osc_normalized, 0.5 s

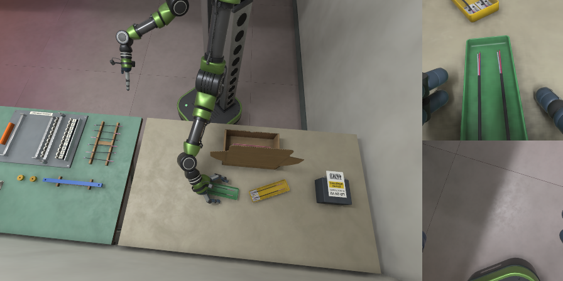R 458 -238 -21, 44 -2 -90, -32 -94 -14, 126, tips 0 -75 146, 12 74 147, -12 74 147. L 448 647 22, -48 62 -62, 85 51 -15, 84, tips 0 51 145, 12 -50 146, -12 -51 146. Base. Camera 547 710 995, -22 -28 -94, -77 64 -1

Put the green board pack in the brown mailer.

[-0.001, -0.002, 0.000, 0.000, 0.000, 0.000, -1.00, 0.000, 0.000, 0.000, 0.000, 0.000, 0.000, 0.000, 0.000, 0.000, 0.000, 0.000, 0.000, 0.000, 0.000, 0.000, 0.01, 0.000, -0.088, 0.000, 0.000, 0.077, 0.000, 0.000, 0.084, 0.000, 0.000, 0.000, 0.000]
